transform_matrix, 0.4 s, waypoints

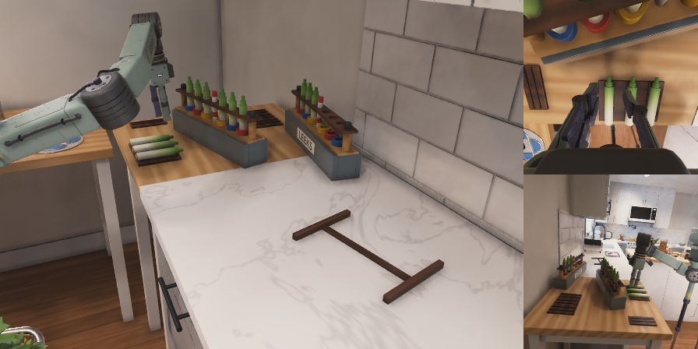R 712 175 101, 10 0 -100, 1 -100 0, 40. Base. Camera 447 -1090 512, 38 82 -44, 91 -42 1
matrix: 0.995 0.006 0.098 0.712 0.006 -1.000 -0.003 0.175 0.098 0.003 -0.995 0.101; gripper: 0.040
base: 0.000 0.000 0.000

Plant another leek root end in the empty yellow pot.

matrix: 1.000 -0.007 0.003 0.708 -0.007 -1.000 0.000 0.178 0.003 0.000 -1.000 0.066
